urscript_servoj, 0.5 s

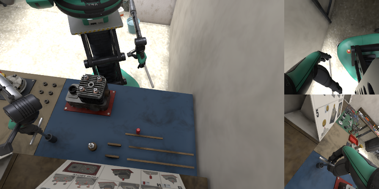R joints 112 37 -126 74 95 -94 146, 548 -322 930, 5 14 -99, -42 -90 -15, 1, tips 15 36 124, 24 53 126, 6 52 126, -10 42 57, -22 41 52. L joints -49 5 0 124 1 -75 34, 74 212 636, -60 -27 -76, -63 -43 65, 96, tips 15 12 123, 21 -106 124, 4 -106 125, -13 -107 122, -28 -104 102. Torso joints 269. Base. Camera 811 -29 1522, -44 20 -87, 31 95 6
servoj([1.9537, 0.6379, -2.1968, 1.2834, 1.6594, -1.6361, 2.5514]) # right
rq_move(251) # right
set_thumb([0.015, 0.036, 0.124]) # right
set_index([0.024, 0.053, 0.126]) # right
set_middle([0.006, 0.052, 0.126]) # right
set_ring([-0.010, 0.042, 0.057]) # right
set_little([-0.022, 0.041, 0.052]) # right
servoj([-0.8489, 0.0853, -0.0005, 2.1631, 0.0094, -1.3145, 0.5958]) # left
rq_move(0) # left
set_thumb([0.015, 0.012, 0.123]) # left
set_index([0.021, -0.106, 0.124]) # left
set_middle([0.004, -0.106, 0.125]) # left
set_ring([-0.013, -0.107, 0.122]) # left
set_little([-0.028, -0.104, 0.102]) # left
set_torso([0.269])
set_base([0.000, 0.000, 0.0000])

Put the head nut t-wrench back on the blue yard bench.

servoj([1.9534, 0.6390, -2.1965, 1.2853, 1.6586, -1.6360, 2.5525]) # right
rq_move(225) # right
set_thumb([0.014, 0.030, 0.125]) # right
set_index([0.024, 0.058, 0.126]) # right
set_middle([0.006, 0.058, 0.126]) # right
set_ring([-0.011, 0.042, 0.057]) # right
set_little([-0.021, 0.041, 0.052]) # right
